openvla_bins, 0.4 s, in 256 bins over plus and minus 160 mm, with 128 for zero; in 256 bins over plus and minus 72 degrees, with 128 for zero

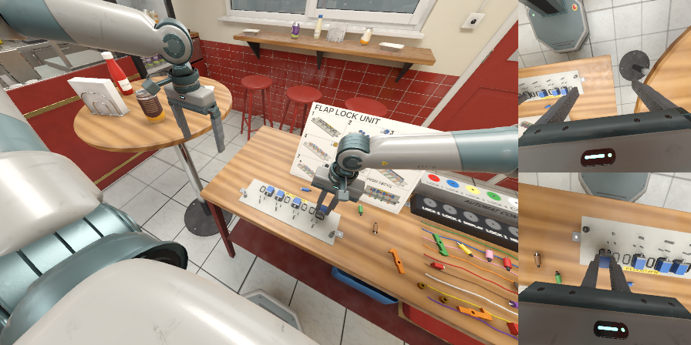R 221 126 597, 0 67 74, -88 -35 32, 23. L -178 -100 553, 0 67 74, -88 -35 32, 128. Base. Camera 574, 0 -67 -75

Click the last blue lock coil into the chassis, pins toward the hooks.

128 130 130 128 128 128 0 128 128 128 128 128 128 255 128 128 128
